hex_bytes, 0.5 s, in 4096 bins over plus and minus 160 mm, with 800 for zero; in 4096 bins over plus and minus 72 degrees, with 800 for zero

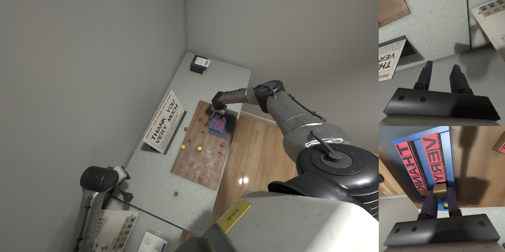R 204 900 441, 14 99 -9, -89 16 42, 23. L -299 668 7, 0 100 0, -77 0 -64, 40. Base. Head -40 69. Camera 965, 0 93 36, 100 0 0

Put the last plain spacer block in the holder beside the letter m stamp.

8088298B2800800800FFF800800800800800800923800800800800800
